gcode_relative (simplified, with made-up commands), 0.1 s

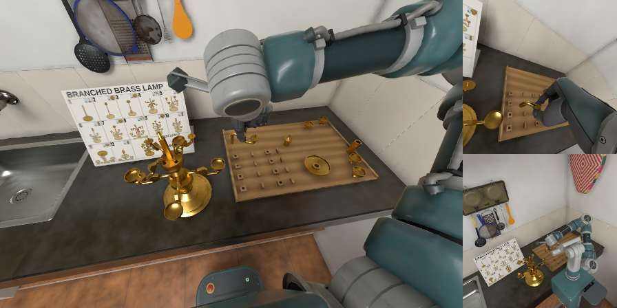R 415 -98 270, 4 -2 -100, 87 -50 4, 0, tips 15 35 124, 16 55 126, 7 45 63, -10 42 56, -22 42 51. Base. Head -10 50. Camera 129 -17 543, 63 -11 -77, -18 -98 0

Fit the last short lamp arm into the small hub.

G91 G1 X-10.5 Y24.5 Z9.3 A-0.2 B-0.4 C-3.2 S0.0
